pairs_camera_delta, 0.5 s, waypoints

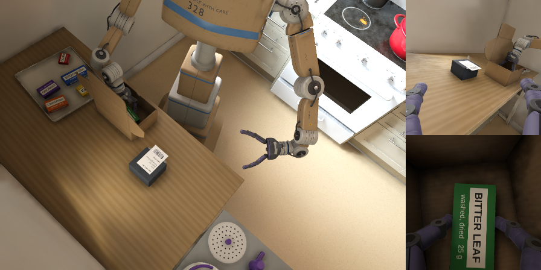R -350 -98 1389, 10 68 73, -75 53 -39, 52, tips 0 -34 146, 0 34 146. L 174 60 1239, -99 2 -11, -4 -99 15, 126, tips 0 75 146, 0 -74 147. Base. Camera 1286, 16 -42 -89

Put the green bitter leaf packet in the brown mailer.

R: position x=-2 y=+4 z=+9 rotation rx=+0.0 ry=-0.2 rz=-0.4 grip=+10 thumb thumb_x=+0 thumb_y=-6 thumb_z=+0 index index_x=+0 index_y=+6 index_z=+0 | L: position x=+0 y=-1 z=+0 rotation rx=-0.1 ry=+0.0 rz=+0.0 | base forward=+0 left=-1 turn_left=+0.0
